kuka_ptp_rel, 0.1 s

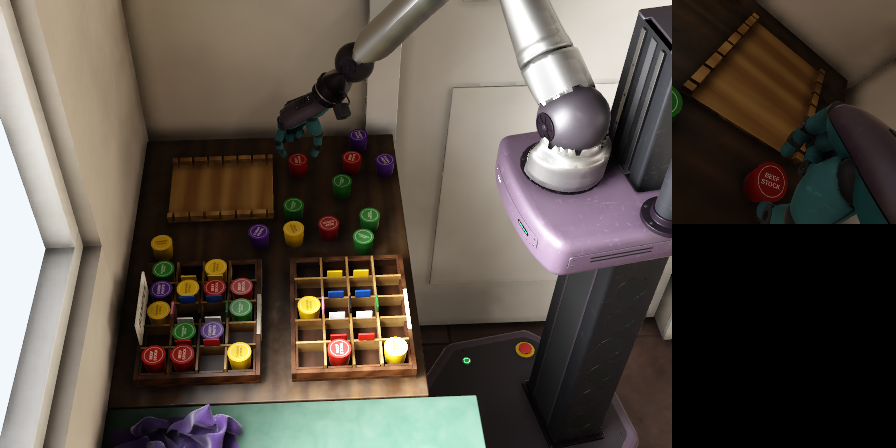R joints 78 59 37 99 -25 4 -29, 456 -349 65, 0 1 -100, 98 -18 0, 30, tips 15 16 125, 15 78 126, 6 43 74, -10 40 66, -22 39 59. Torso joints 765. Base. Camera 687 1018 1287, -15 -68 -72, -98 22 0

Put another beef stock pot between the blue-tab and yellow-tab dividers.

PTP_REL {A1 -0.03, A2 0.09, A3 -0.05, A4 -0.03, A5 -0.02, A6 -0.06, A7 -0.01}
